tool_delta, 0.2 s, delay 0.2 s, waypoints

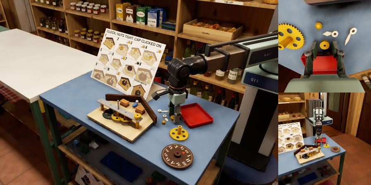R 155 598 769, 0 100 0, -31 0 95, 40. Base. Camera 621, 0 53 85, 100 0 0

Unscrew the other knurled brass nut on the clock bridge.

R543493442500500512500 B500501500
